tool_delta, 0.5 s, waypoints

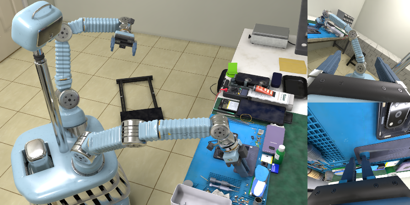R 317 1023 848, 48 86 -19, 38 0 93, 19. L -166 820 1425, 2 8 -100, -96 -29 -5, 94. Camera 1040, -2 63 78, 100 3 0

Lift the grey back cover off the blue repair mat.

R500500500499501499490 L500500499500500500500
